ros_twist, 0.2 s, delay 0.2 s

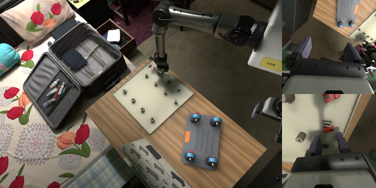R 103 -621 51, 0 0 -100, -100 6 0, 46. L 368 -18 526, 0 0 -100, 0 -100 0, 94. Base. Camera 753 -222 1299, -31 -33 -89, -48 87 -15

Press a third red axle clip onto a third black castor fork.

right_twist: {linear: {x: 0.000, y: -0.001, z: -0.031}, angular: {x: 0.00, y: 0.00, z: -0.07}}
right_gripper: {position: 0.046}
left_twist: {linear: {x: 0.000, y: 0.000, z: 0.000}, angular: {x: 0.00, y: 0.00, z: 0.00}}
left_gripper: {position: 0.094}
cmd_vel: {linear: {x: 0.000, y: 0.000}, angular: {z: 0.00}}
